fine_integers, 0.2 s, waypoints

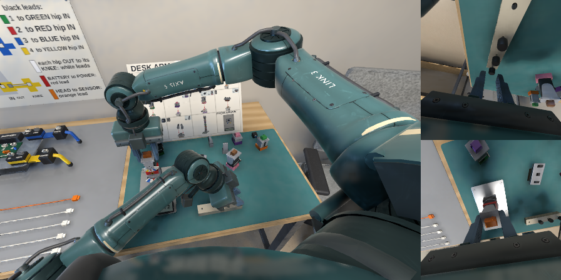R 494 -65 144, 1 -1 -100, -34 -94 1, 35. L 301 -246 54, -19 -54 -82, 94 -34 1, 24. Base. Head -30 45. Camera 98 -40 563, 61 -35 -71, -50 -87 0
49389,-6514,14406,30848,-5400,199,3493,30083,-24610,5404,22163,15502,-6922,2360,0,0,0,-5225,7862

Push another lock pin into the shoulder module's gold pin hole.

49421,-6645,12870,30800,-5412,210,0,30178,-24691,3870,22155,15502,-6923,2360,-2,-12,0,-5201,7860
